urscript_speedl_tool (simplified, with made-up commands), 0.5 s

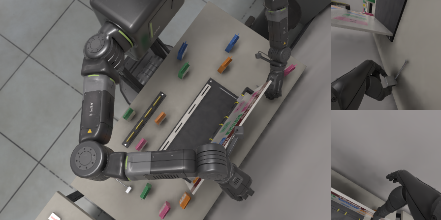R 203 831 -87, 0 100 0, 81 0 -59, 96, tips 15 -12 123, 21 106 124, 4 106 125, -13 107 122, -28 104 102. L 530 1268 244, 53 77 -36, 56 0 83, 12, tips 15 -28 123, 16 -66 125, 7 -43 69, -10 -41 61, -21 -40 55. Base. Camera 1302, 0 99 13, 100 0 0

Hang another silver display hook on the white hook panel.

right: speedl(in_tool([0.000, 0.000, 0.000, 0.00, 0.00, 0.00]), a=5)
right: rq_move(0)
right: set_thumb([0.000, 0.000, 0.000])
right: set_index([0.000, 0.000, 0.000])
right: set_middle([0.000, 0.000, 0.000])
right: set_ring([0.000, 0.000, 0.000])
right: set_little([0.000, 0.000, 0.000])
left: speedl(in_tool([-0.007, -0.018, -0.167, 0.01, 0.00, 0.01]), a=5)
left: rq_move(255)
left: set_thumb([0.000, 0.000, 0.000])
left: set_index([0.000, 0.000, 0.000])
left: set_middle([0.000, 0.000, -0.010])
left: set_ring([0.000, -0.002, -0.005])
left: set_little([-0.001, -0.002, -0.005])
set_base([0.000, 0.000, 0.000])
